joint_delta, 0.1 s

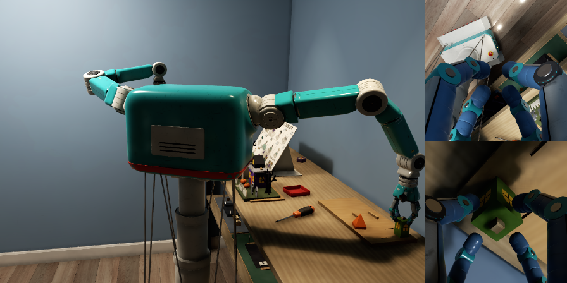R joints 22 106 -91 78 144 -35 -82, 145 -748 80, 1 0 -100, 88 48 1, 44, tips 0 -29 123, 28 0 123, 0 28 123, -29 0 123. L joints 76 77 -53 119 104 -100 -97, 381 304 358, -1 1 -100, 92 38 0, 20, tips 0 17 123, 17 0 123, 0 -17 123, -17 0 123. Torso joints 555. Base. Camera -1259 -485 658, 93 30 -23, 31 -95 0

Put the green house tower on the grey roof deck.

R494482500487505508496501t500500501i501500500m500500499r500500500 L500500500500500500500501i500500500m500500499r499500500
